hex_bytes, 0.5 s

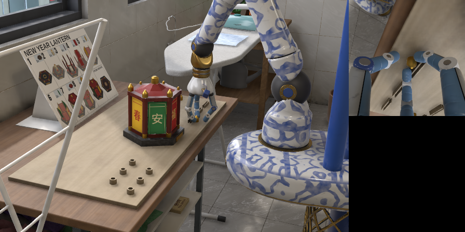R 104 641 1650, 0 100 0, -94 0 35, 29, tips 0 -23 147, 19 11 146, -20 11 146. Base. Camera 671, 1 36 93, 100 -3 0

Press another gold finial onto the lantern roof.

7FD7FB803800800800DF080083D8047CA7E37FF8347E5801800800800
